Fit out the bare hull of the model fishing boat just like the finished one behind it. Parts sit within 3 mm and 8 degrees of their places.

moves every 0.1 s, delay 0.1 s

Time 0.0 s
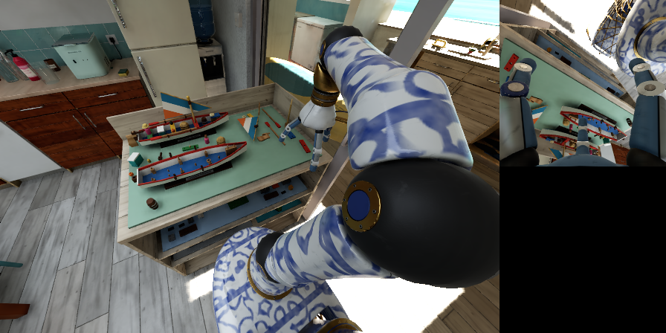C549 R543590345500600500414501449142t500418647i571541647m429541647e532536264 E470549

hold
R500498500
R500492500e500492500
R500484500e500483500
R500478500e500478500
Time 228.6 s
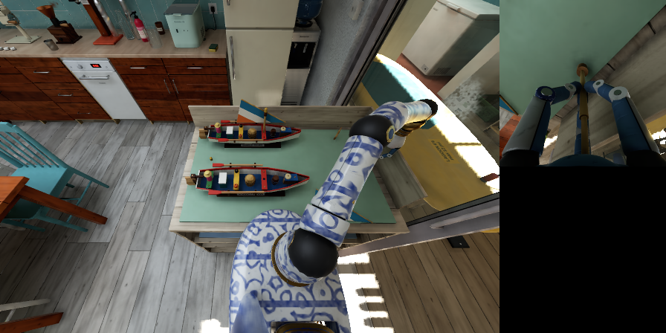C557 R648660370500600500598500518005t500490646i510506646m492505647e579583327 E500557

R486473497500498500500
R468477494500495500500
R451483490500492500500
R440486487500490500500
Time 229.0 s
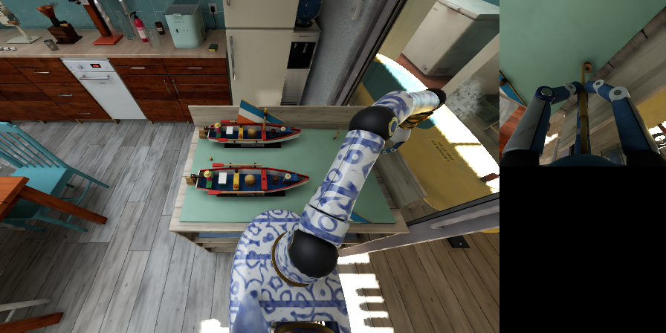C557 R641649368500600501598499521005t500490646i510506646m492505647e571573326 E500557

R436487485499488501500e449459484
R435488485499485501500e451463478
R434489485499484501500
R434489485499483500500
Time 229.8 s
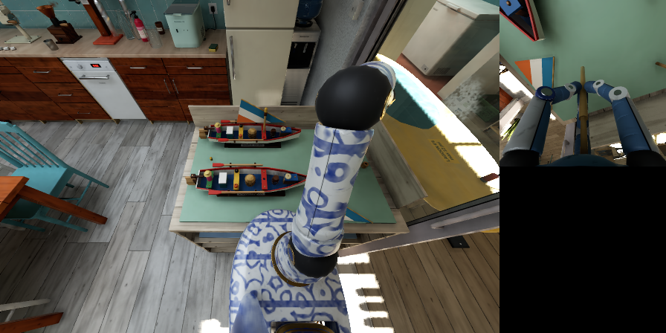C557 R587638356501600502580498560005t500490646i510506646m492505647e536541301 E500557

R435488485499482501500
R435488485499482500500
R435488485499483500500
R435489486499484501500
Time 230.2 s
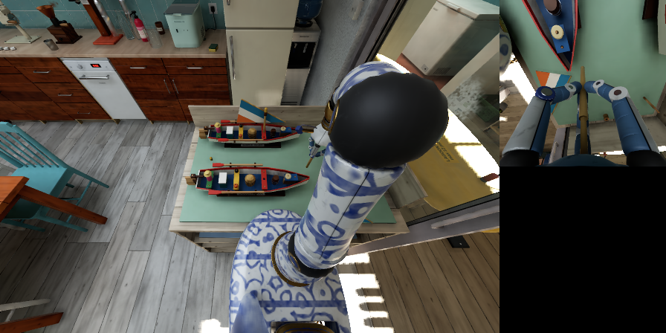C557 R560634349500600502561498579005t500490646i510506646m492505647e534533281 E500557

R435492486499485501500
R436497486499487500500
R439503487500488500500
R449513489500491501500
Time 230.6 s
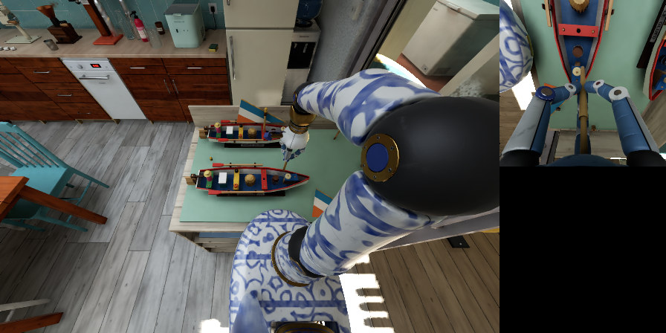C557 R532631343500600501542499591005t500490646i510506646m492505647e538531270 E500557

R463521492500494501500
R479522496
R491518499
R497510500
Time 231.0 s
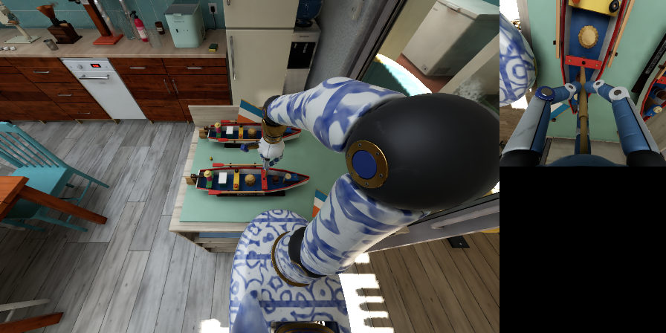C557 R516638339501600501533499594005t500490646i510506646m492505647e534532272 E500557

hold
R500500500500500501500
hold
hold
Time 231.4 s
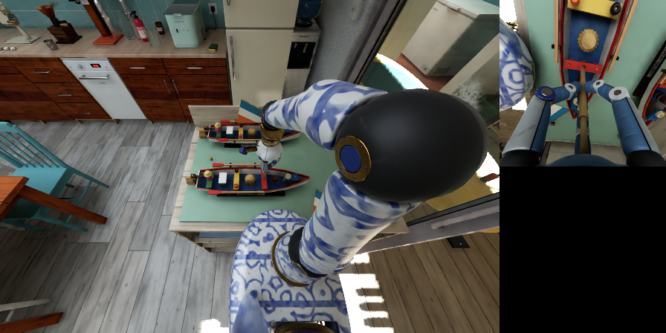C557 R515640339500600501533499594005t500490646i510506646m492505647e532532273 E500557

hold
R501500501
R501500503
R501501502
R500502501
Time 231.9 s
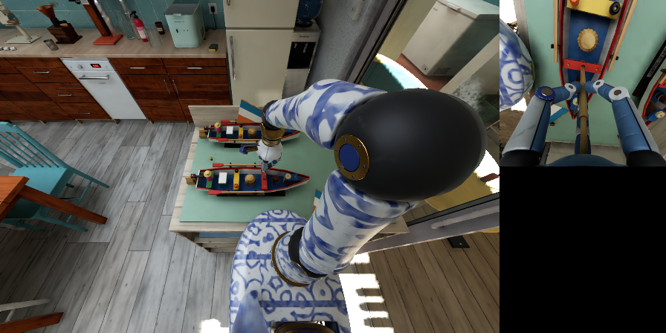C557 R515641340499600501533499594005t500490646i510506646m492505647e532532273 E500557

R500503500
R500504500
R500504500
R500504500
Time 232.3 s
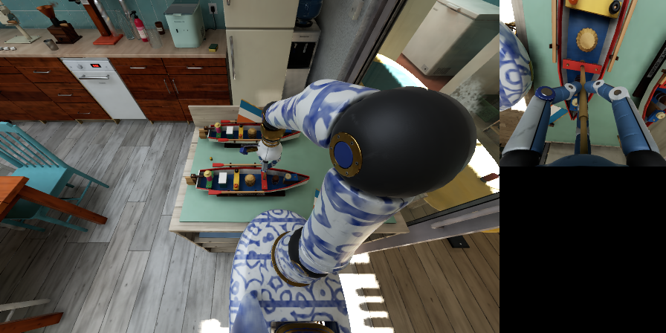C557 R515642340499600501533499594005t500490646i510506646m492505647e531532274 E500557

R500505500
R500505500i490494495m511493493
R500505500
R500505500
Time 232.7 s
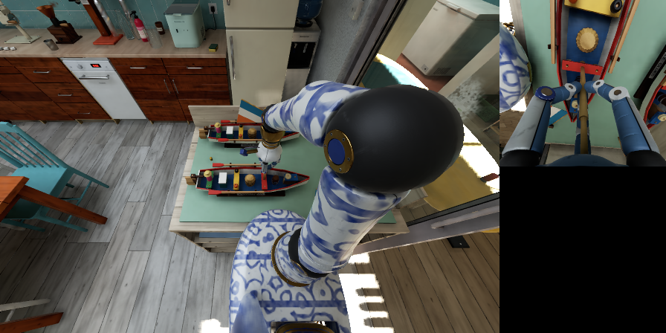C557 R515644340499600501533499594005t500490646i510506646m492505647e530532275 E500557

R500505500
R500505500
R500505500500500499500
R500505499
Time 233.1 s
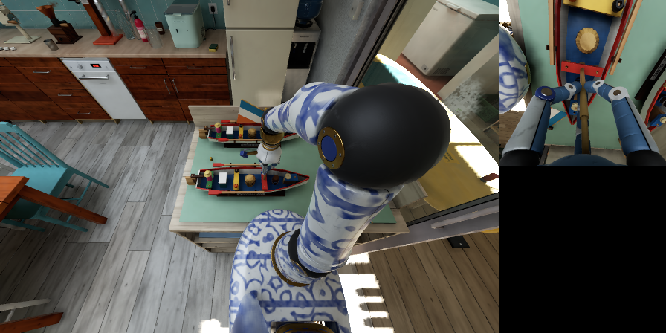C557 R515646340499600501533499594005t500490646i510506646m492504646e529533277 E500557

R499505499
R499505500
R500505500
R500505500e493501502
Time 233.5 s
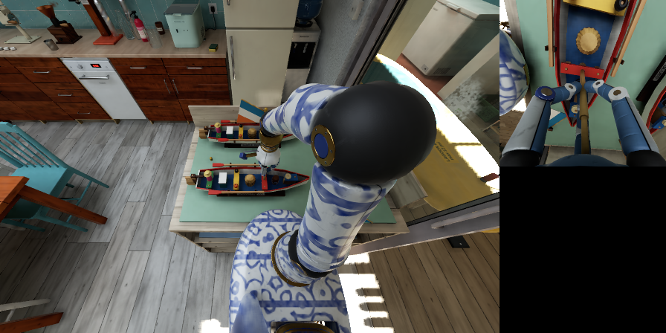C557 R515649340500600501533499594005t500490646i510506646m492504646e527533278 E500557

R500504500
R499504500500500499500
R500505500
R500505500
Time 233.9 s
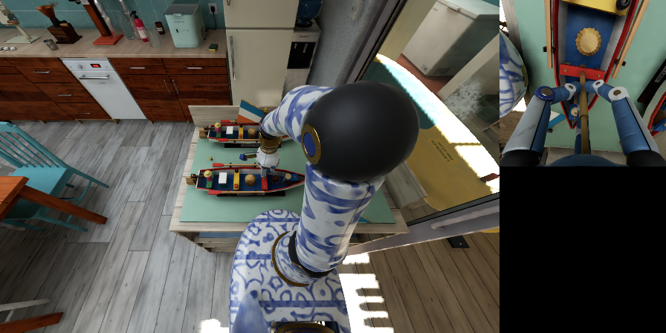C557 R515651340501600501533499594005t500490646i510506646m492504646e525534279 E500557

R500503500
hold
hold
R500500500
hold
hold
hold
R500500500
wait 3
Rt500506498i493496496m507496496
Rt500502499i498499499m502499499
Rt500499500i501500500m499500500
Rt500499500i501501500m499501500
Rt500498500i502501500m499501500
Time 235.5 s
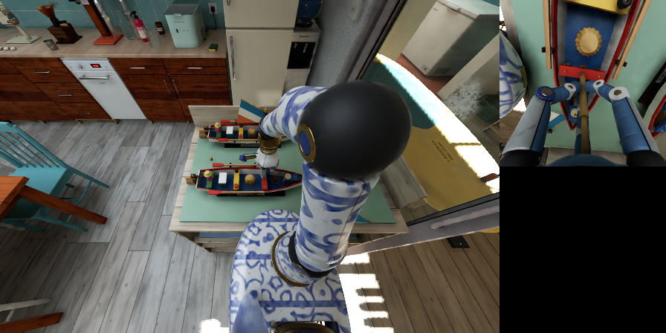C557 R515652340501600501533499594007t500488646i511506647m490505647e524534280 E500557

Rt500498500i502501500m498501500
Rt500498500
Rm497501500
Rt500499500m498501500
Rt500499500m498501500
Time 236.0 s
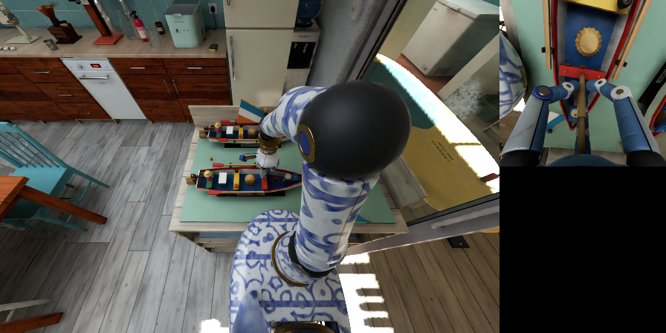C557 R515652340501600501533499594012t500486646i513507647m488506647e524534280 E500557

Rm499501500
hold
hold
hold
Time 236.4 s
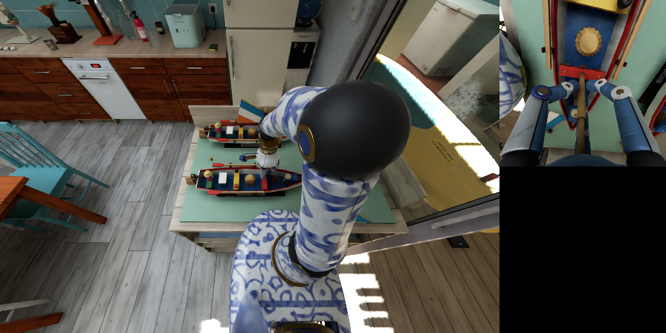C557 R515652340501600501533499594014t500485646i513507647m487507647e524534280 E500557

R500491500t500497500i503502500m498502500
R500480499t500491500i508505500m493505500
R501465499t500490500i508505500m492505500
R501454500500501500500t500493500
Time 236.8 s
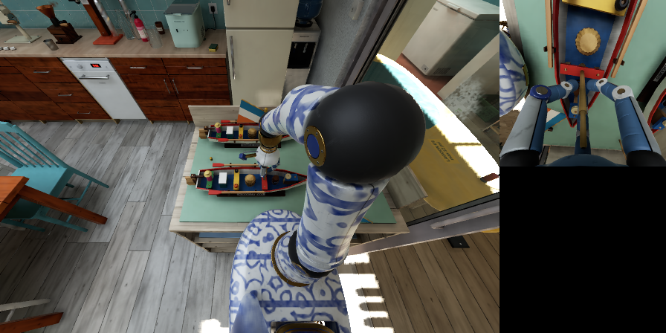C557 R515648340501600501533499594019t500482646i515509647m485509647e527533277 E500557

R500452500
R502459500
R512475500498499500500
R524492500496499500500
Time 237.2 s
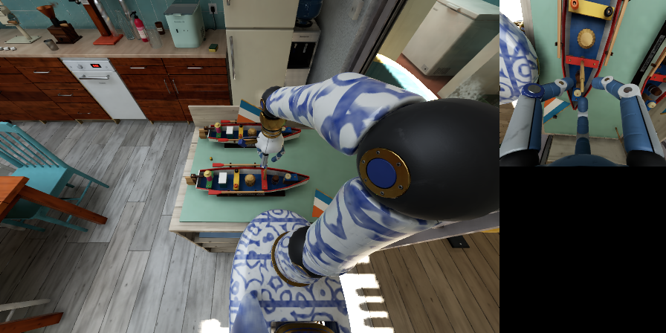C557 R515629340501600502534498594033t500475646i521512647m479513647e537531268 E500557

R539508500493498501500
R551520500490498501500
R558526500488497502500
R560528499486496502500
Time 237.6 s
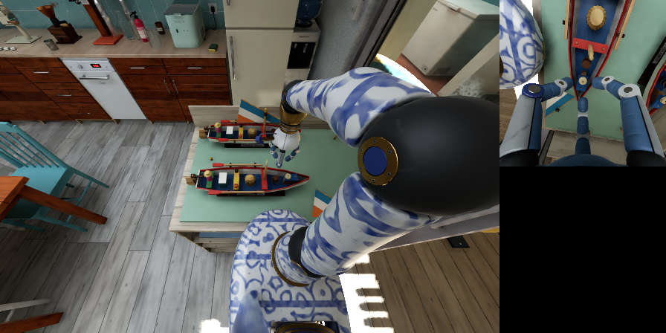C557 R531631340500600492531508595034t500475646i521512647m479513647e535532272 E500557

R561528496484495503500
R561529493483495503500
R561529489483494503500
R560529485483494503500e510535562
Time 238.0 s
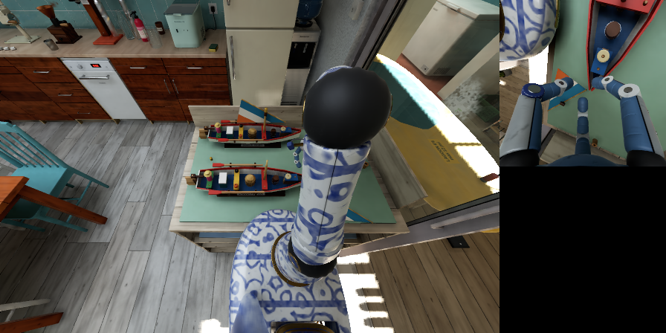C557 R557643337496595469524531592034t500475646i521512647m478513647e528539296 E500557

R558529480483495504500
R556529476483495504500
R555529473485496503500
R553529472487496503500
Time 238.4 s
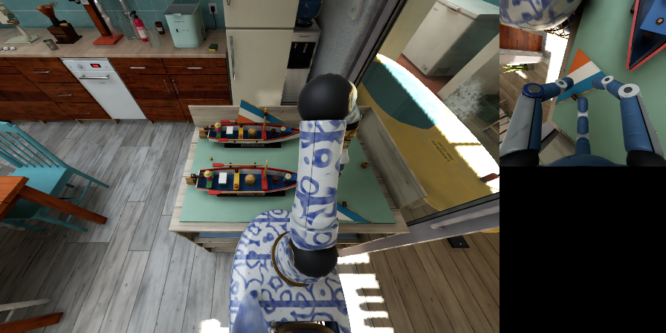C557 R582655328493583445515555582034t500475646i521512647m478513647e536554320 E500557

R546526474490496503500
R537524480492497502500
R524520487495498500500
R512517493
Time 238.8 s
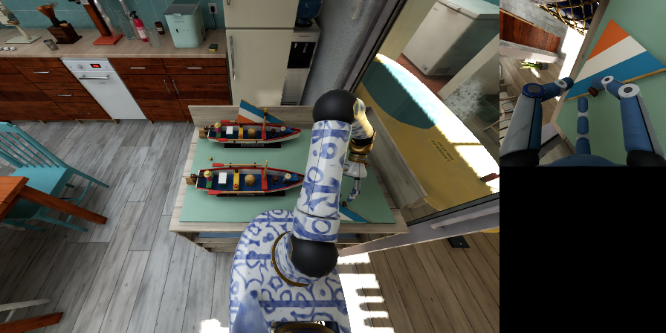C557 R601666317491573432508568572034t500475646i521512647m478513647e551569331 E500557

R504509498
R501503500
hold
R499500500500500500500
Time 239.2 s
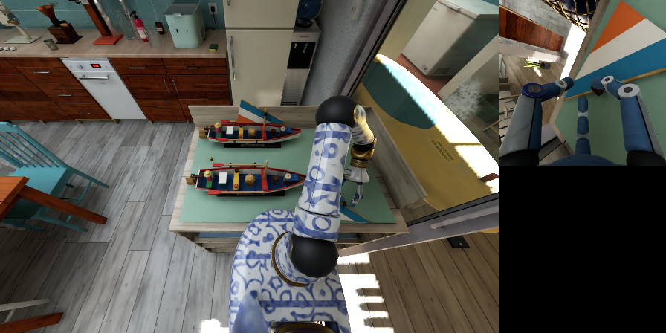C557 R605671315492572431508570571034t500475646i521512647m478513647e553573333 E500557

hold
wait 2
R501505503t500501500i498499499m502499499
R502510505499499499500t500504499i494496498m506496498
R502514504t500502500i498499500m502499500e499514508
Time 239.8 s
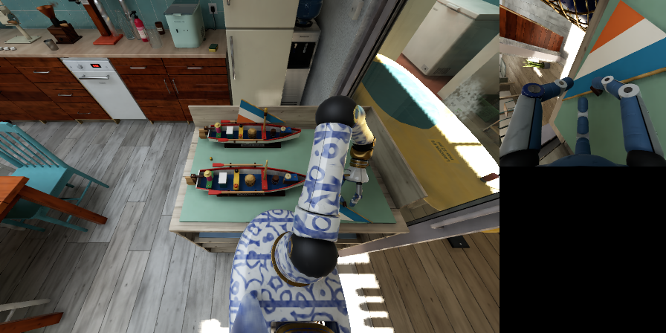C557 R605671315492572431508570571034t500475646i521512647m478513647e554574333 E500557

R501514501i498499499m502499499
R500513498t500504499i495497498m505497498
R500512496t500501500i499499500m501499500
R499508497t500503499i496497499m504497499
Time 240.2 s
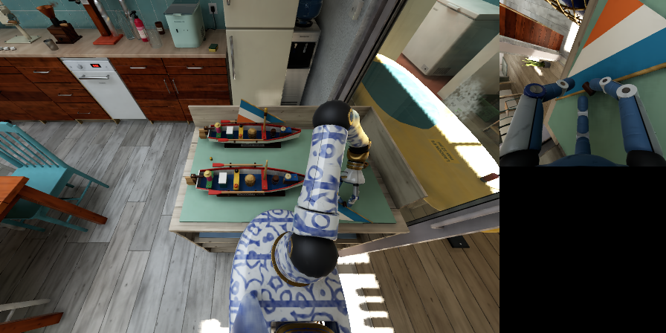C557 R605677316493571430508570571025t500478646i517510645m483510645e554579336 E500557

Rt500498501i504502502m497502502
R500500500
hold
Rt500502500i498499500m501499500
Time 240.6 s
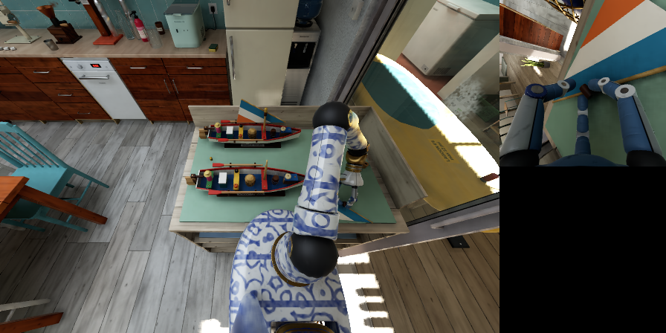C557 R605680316493571430508570571025t500479646i517510646m483510646e554580336 E500557

R500500500t500508500i492496500m507496500
R500501500t500503500i498499500m501499500
R500502500t500505498i493496497m507496497
R500502500t500503500i499500500m500500499
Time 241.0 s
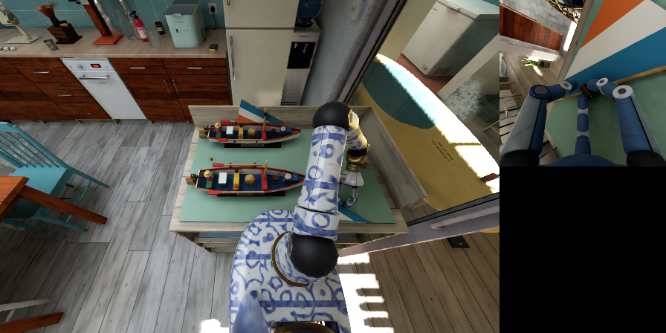C557 R605680316493571430508570571017t500483647i514508647m485508647e554580336 E500557

R500502500t500504500i500501500m500501500
R500502500m499502501
Rt500499500i498500499m501500500
Rt500504497i492495496m507496496
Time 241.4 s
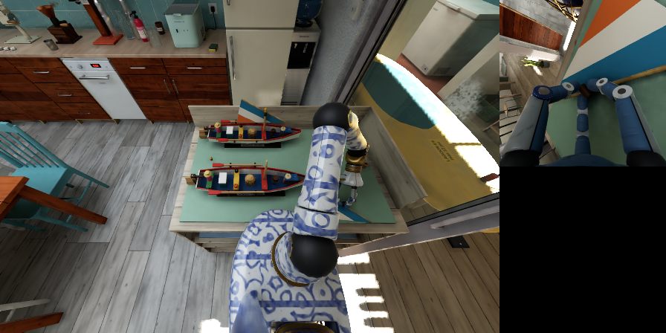C557 R605681316493571430508570571016t500486646i515508646m485509646e555580336 E500557

Rt500510495i486492493m513492493
Rt500512494i484491491m515491491
Rm514492492
Ri486492492
hold
Rt500509496i486493492m515493492
hold
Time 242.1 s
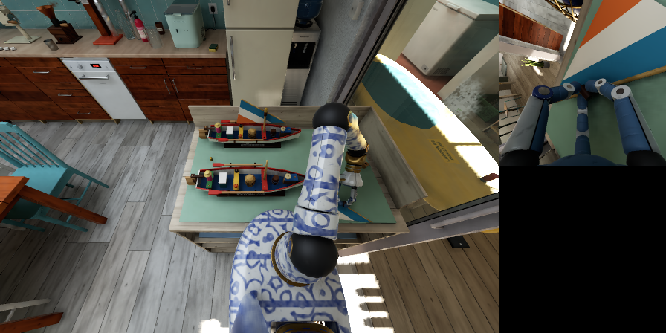C557 R605681316493571430508570571011t500488645i512505645m486507645e555580337 E500557

Ri487500495
R500500500
R500492501t500505497i487500494m513499494
R500480501t500504498i486500494m514499494
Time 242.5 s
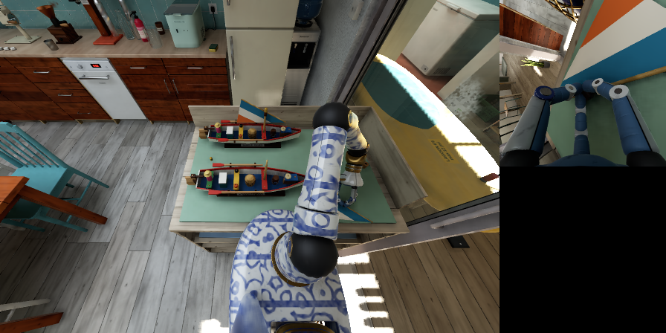C557 R605680316493571430508570571004t500492643i510502644m488502644e555580336 E500557

R499461501t500502499i486499492
R499445501501500500500t500501500m515499493
R498437503505500500500i485497492e486459475
R498436506510500501500t499500500m516499492
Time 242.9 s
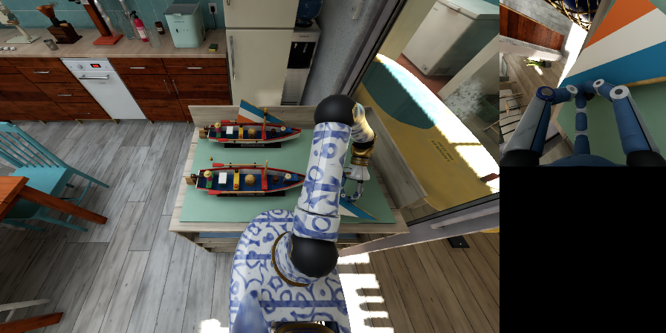C557 R605665316493572431508569572003t500494642i510505644m488503644e551570331 E500557

R496443507516499501500
R496451507521499501500
R495457510524499501500t500499500i484497491
R495463514523499500500t500503498i485496491
